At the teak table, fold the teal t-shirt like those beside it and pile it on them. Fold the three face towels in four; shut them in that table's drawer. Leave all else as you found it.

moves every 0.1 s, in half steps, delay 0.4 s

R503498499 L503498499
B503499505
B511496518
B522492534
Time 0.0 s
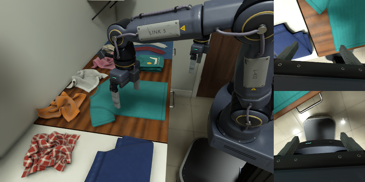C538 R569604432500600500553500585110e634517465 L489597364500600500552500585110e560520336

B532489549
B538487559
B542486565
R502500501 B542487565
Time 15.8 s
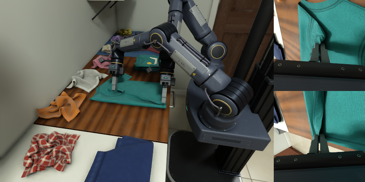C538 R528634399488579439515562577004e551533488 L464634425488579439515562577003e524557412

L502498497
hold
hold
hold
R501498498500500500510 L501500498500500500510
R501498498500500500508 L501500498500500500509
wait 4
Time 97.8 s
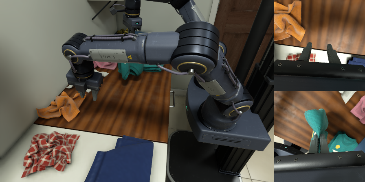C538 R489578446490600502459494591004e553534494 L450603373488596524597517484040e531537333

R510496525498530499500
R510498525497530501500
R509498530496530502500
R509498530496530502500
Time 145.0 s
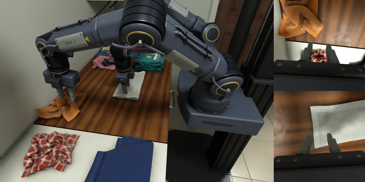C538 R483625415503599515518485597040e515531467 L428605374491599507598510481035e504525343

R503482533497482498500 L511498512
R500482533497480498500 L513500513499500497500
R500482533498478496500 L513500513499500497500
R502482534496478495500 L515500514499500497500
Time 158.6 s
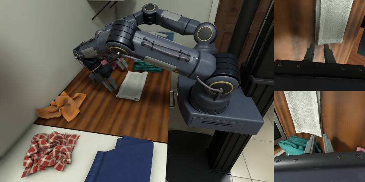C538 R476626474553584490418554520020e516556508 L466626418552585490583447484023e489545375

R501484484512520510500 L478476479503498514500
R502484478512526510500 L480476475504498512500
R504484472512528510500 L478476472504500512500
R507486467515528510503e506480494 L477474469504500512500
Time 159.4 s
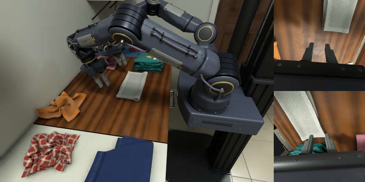C538 R475618467537593492421535549030e520544508 L457615410534594495592466482029e494533366

R513490447515530510500 L475482458506500513500e511492464
R516492446515532510500 L474484459504500512500
R514494449514532511500 L474488462504498512500
R512494448514530511500 L474490467505498515500
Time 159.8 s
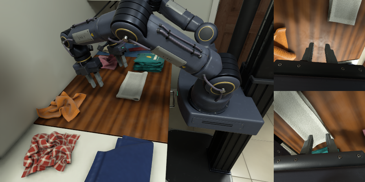C538 R477616457527596496432522570033e521537504 L451610401525597498595475482033e497529360

R511498453512528510500 L476494470504498512500
R510502459511530509503 L475498469502498511500
R508504458508530510500 L473498471501496510500
R510508459506526509500 L476498475502494508500
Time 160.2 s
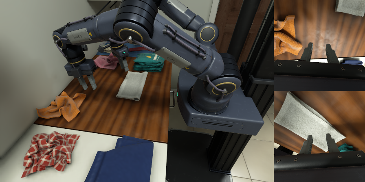C538 R479614446519598502450508586036e521531496 L444607392516599502597485481034e500526352

R510512459506526509500e487502468 L476500478502494508500
R508514462506526509503e487504468 L479502477502496508500
R508518462505526508500 L478502479501496510500
R508518465505524508500 L478500479501496510500
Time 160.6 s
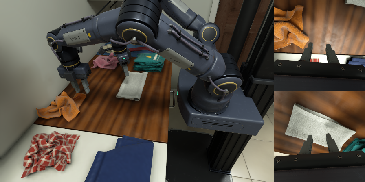C538 R481614436513599507470497595036e520527488 L439606386507600504598494483034e501526349

R508520465505522508500 L479500481502496508500
R507520467506520506500 L480502483500496507500
R505520470506520506500 L481504485500496507500
R506520473505520508500 L484504487503496507500
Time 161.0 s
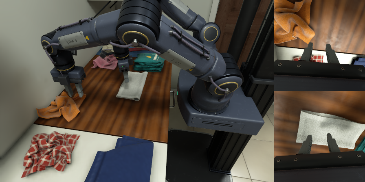C538 R483618427508599510490491599039e518527480 L433607380501600506599500487034e502526346

R506518475503518507500 L486504489503496507500
R507516478502514504500 L488504490501498506500
R503510488502508504500 L493502493500498504500
hold
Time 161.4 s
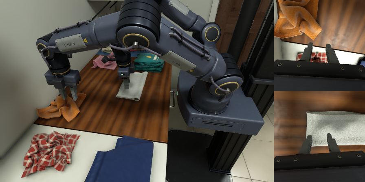C538 R484623419505599513507487599039e516528471 L428608376495600506599506490034e501527345

R503498502500500500500
R503498502
hold
hold
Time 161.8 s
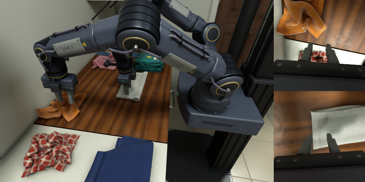C538 R484626414503599515518485597039e516529465 L425609374491599507599510492034e501528343

L502498504
R502498504 L504496505
hold
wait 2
R498512496500502500497
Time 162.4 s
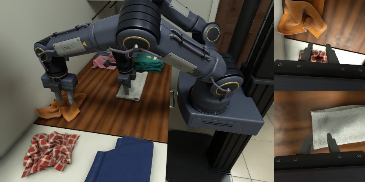C538 R485626414503599515518484597039e516529465 L425609374490599507599510492034e501528344

R494524494503504499500
R493530493504504500500
R493530493504504500500
R497526498
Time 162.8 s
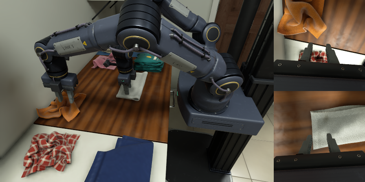C538 R484627414503599515518484597039e516529465 L425609374490599507599510492034e501527344

R500522500502502501500
R502518501
R502512501e493514503
R502504501
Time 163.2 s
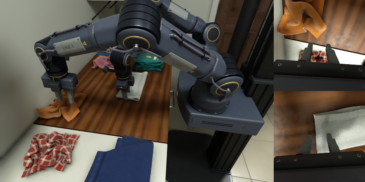C538 R483633413504598518521481596039e513533460 L425609374490599507599510492034e501527344

hold
R502504501500500500492
hold
hold
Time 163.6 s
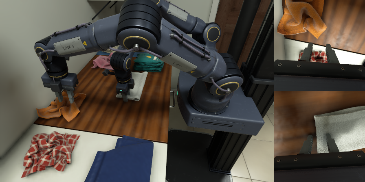C538 R483636413504598519522481596035e512536459 L425609374490599507599510492034e501528344

hold
R503502507500500500492
R503502509
R503502509500500500493
R503502509
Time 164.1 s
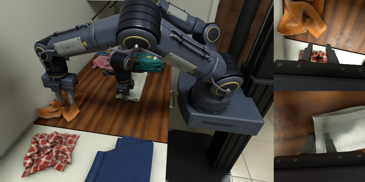C538 R482636412504598518522481596028e512536460 L425609374490599507599510492034e501528344

R503504509500500500494
R505504510
R505504510500500500494
R504504512500500500494
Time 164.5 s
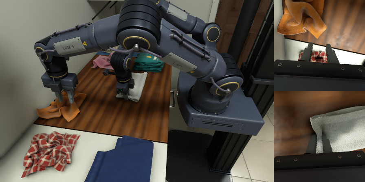C538 R483636413504598518522481596014e512536460 L425609374490599507599510492034e501528344

R504504512500500500495
R505504510500500500495
R505504508500500500495
hold
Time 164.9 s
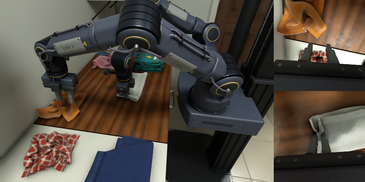C538 R483636415504598518522481596010e512535461 L425609374490599507599510492034e501528344

hold
R503490507500500500500
R503474507497500501500
R503464507494500501500
R505460508492500502500
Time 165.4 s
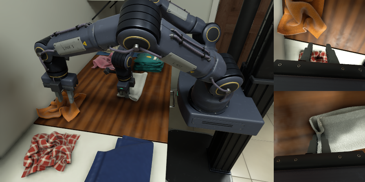C538 R483636416504598518522482596009e512535462 L425609374490599507599510492034e501528344

R505460510492498502500
R504458517492498502500
R505458525493498500500
R508460531492498502500
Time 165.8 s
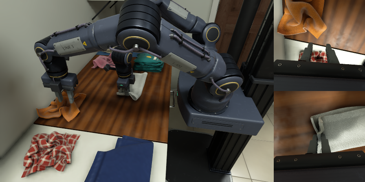C538 R483632417503599516522484596009e514532465 L425609374490599507599510492034e501528344

R509464537492498502500e524478556
R509466541490500501500
R511470545490500501500
R513474546489498502500
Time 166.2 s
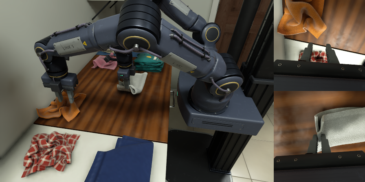C538 R484623420502599510521490597009e518525472 L425609374490599507599510492034e501528344

R512478551489498502500 L502498501
R511482553489498502500
R511490553487498501500
R511498553487500501500
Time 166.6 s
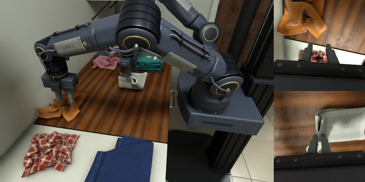C538 R486616429501600502520497598009e525520485 L425609374490599507599510492034e501527344

R512504551486500503500
R512510551486500503500e532506554
R510514547489500502500e526512548
R511516543489500502500
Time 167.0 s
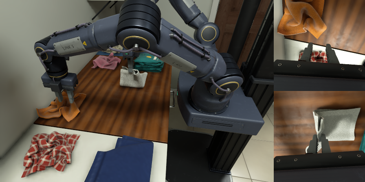C538 R488612440499600493519507598009e534517497 L425609374490599507599510492034e501528344

R509518537489500502500
R507520533489500502500
R507524530489500502500
R507528526490500501500
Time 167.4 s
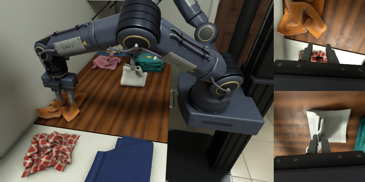C538 R490614451497599483518517597009e541517508 L425609374490599507599510492034e501528344

R508528522492500502500
R505526518493500503500
R502514511
hold
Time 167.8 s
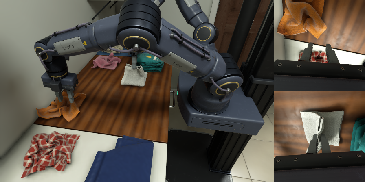C538 R491619459495597474518526595009e545520516 L425609374490599507599510492034e501528344

R502498501500500500500
R503498499
hold
R502504501494500501500
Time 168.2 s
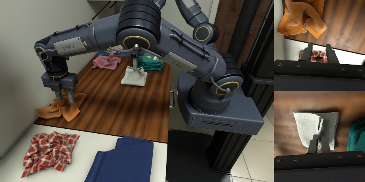C538 R492625463494595470517531593009e546524520 L425609375490599507599510492034e501528344

R503508507489500502500
R503514509486500503500
R503520509486500503500
R502522508486500503500
R503522507487500501500
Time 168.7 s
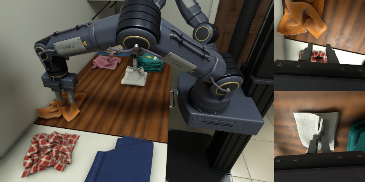C538 R492625463494595468517532593009e547524521 L425609374490599507599510492034e501528344

R502514504
R502504501499500502500
R503498499
hold
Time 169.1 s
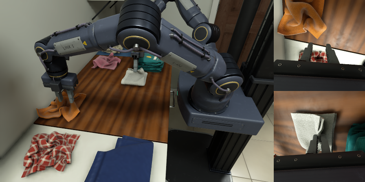C538 R493629465492590458517543589008e549531527 L425609375490599507599510492034e501528344

hold
R502498501500500500510
R500498500500500500508
hold
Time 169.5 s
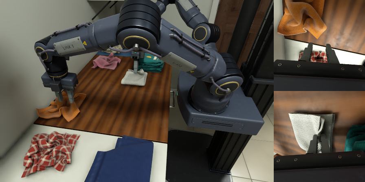C538 R493631465492589455516545588008e549533529 L425609375490599507599510492034e501528344

hold
R503500499
hold
R503498499500500500510
R503496499
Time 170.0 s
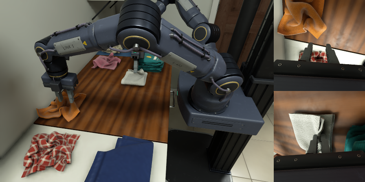C538 R493631465492589455517546587008e549533529 L425609375490599507599510492034e501528344

R502494501500500500512
R502492504
R503490507
R504488512
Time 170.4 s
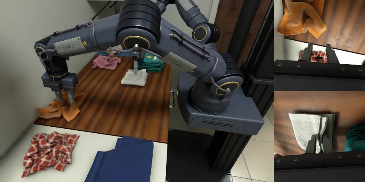C538 R493631465492589455517545588016e549533529 L425609375490599507599510492034e501528344

R505486518
R506480520506500499500e514488500
R504472519511500498500e513476491
R505460515517500496500
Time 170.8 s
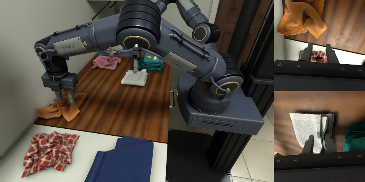C538 R493629466492589455517545588028e551533530 L425609375490599507599510492034e501528344

R503452509521500497500
R500456504520496499500
R494466498514490500503
R487472494514486500500
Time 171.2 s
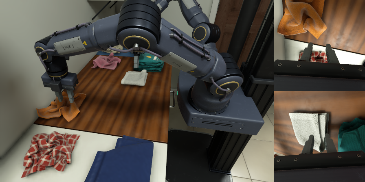C538 R494624471493592460517540590028e554529529 L425609375490599507599510492034e501528344

R479470491518484502504
R477472488518482502500
R475474487514480500500
R470478483512478500500
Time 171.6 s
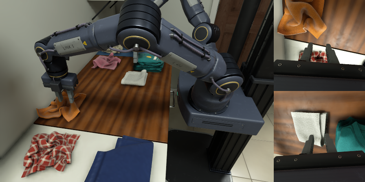C538 R493616471495596473513528595028e555520523 L425609375490599507599510492034e501528344

R464480482511476502503
R464484479509476501500
R464488479508478503500
R464492479508480503500e460522484
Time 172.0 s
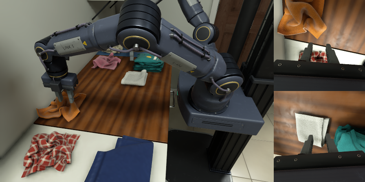C538 R487610469498599484499516599032e549518517 L425609374490599507599510492034e501528344

R470494483506484502500
R483496489
hold
R500498500
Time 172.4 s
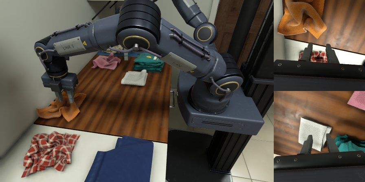C538 R478607464499600491481509598035e541521512 L425609374490599507599510492034e501528344

hold
R499498497500498500500 L502500501
R490498486502490504500 L500504500500506500500
R479500474503482507500 L499508502498512499500
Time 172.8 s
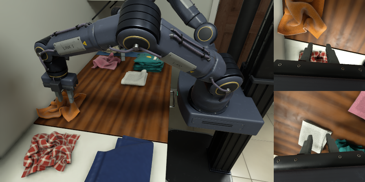C538 R475606462499600493476507597035e536523510 L425609374490599507599510492034e501528344

R471500464505478508500 L496512502497516501500
R467498459505476508500 L495514504499518502500
R464498456506472509500 L496516502499518502500
R462500456505470510500 L496514502499520502500
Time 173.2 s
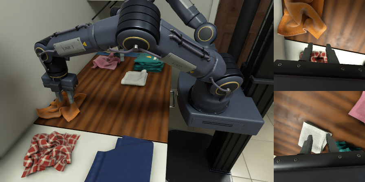C538 R473606460497600494471505595035e535524509 L425610374491599507599510489034e501528344

R459498452505470510500 L498514503497522501500
R458498451507468512500 L498516503497522501500
R456498450507466512500e463526462 L498516503499522502500
R454498449507466512500 L498516503499522502500
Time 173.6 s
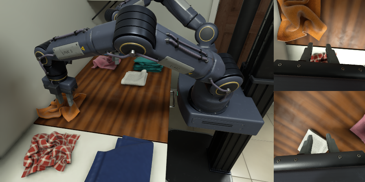C538 R465606451493600497452499588035e528527503 L423613375491599507596510476034e499531344

R455500447506466513500 L498518503497524501500
R455500447506466513500 L499518502497522501500
R456504450506468509500 L499516502499514502500
R456510450507472507500 L499516502
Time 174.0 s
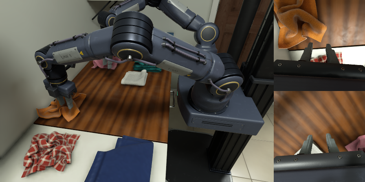C538 R455606440486599499432491573035e521531495 L422617376492599507591511460034e497534344

R457522453507474507500 L499514502
R459530457507476504500 L499514502
R461538458507476504500 L501514503
R462542459506478506500 L501512503
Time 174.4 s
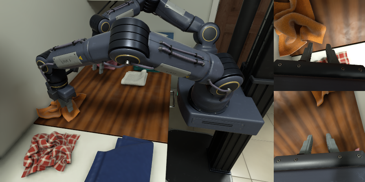C538 R444607429479598499417483553035e514536484 L422621376492599507585510448034e495537344

R466542461506478506500 L501510503
R468540465507480504500 L501510503
R472538470505482503500 L503508502
R477534473502486504500 L503508502
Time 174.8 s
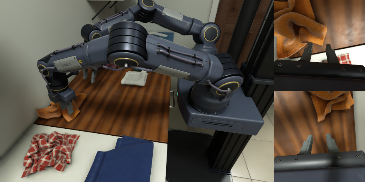C538 R435615418476597500409477536035e508544472 L421625376492599507585510448034e494539344

R489516488501492503500
R498504496
hold
hold
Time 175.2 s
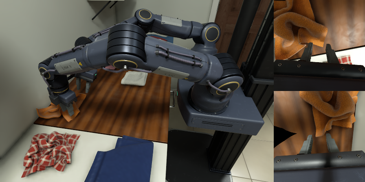C538 R428624411473596500406474521035e505555459 L421627377492599507585511448034e494540345

R502514504499500497500 L502510501
R500528504498500492500 L502522501
R499534502498500489500 L502528501
R501532503498500489500 L502526501
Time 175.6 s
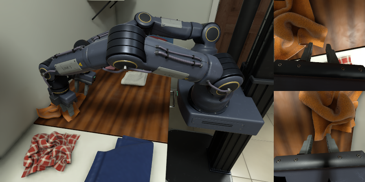C538 R426626409473596500405473519035e505558456 L421628377492599507585511448034e493540345

R502528504498500492500 L503524502
R503522502 L503520502
R503516502499500497500 L502512501
R503510502 L502508501
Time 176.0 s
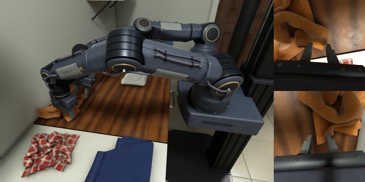C538 R426632410479598499404480519035e504563453 L421633377492599507585510448034e492543345

R504504500500500500500
hold
hold
R503504502500500500492 L502502501500500500492
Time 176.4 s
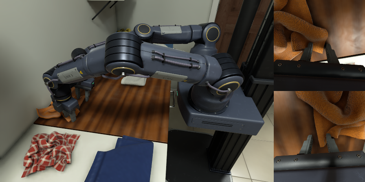C538 R426636410483598498403483519035e504569449 L421637377492599507585511448034e491545345

R503506502
hold
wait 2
L502502501
R502504501500500500493 L502502501500500500493
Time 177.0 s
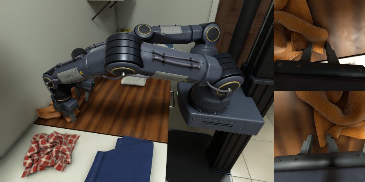C538 R426636410482598498403483519035e504569449 L421637377492599507585510448034e491546345

R501504503 L500502504
R501504503500500500492 L498502506500500500493
R498504503 L496502507
R498506503500500500494 L497502505500500500496
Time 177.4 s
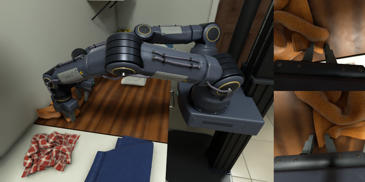C538 R426636410482598498403483519022e504569449 L421637377492599507585510448020e491546345

R496506502 L496502507
R497506501 L497502505500500500495
R496506502 L497502505
R498506503 L497502505
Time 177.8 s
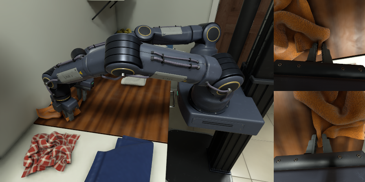C538 R424636410482598498403482519011e505570447 L420637377492599507585510448008e491546346

L497502505
R502506504 L497502505
hold
R504506505
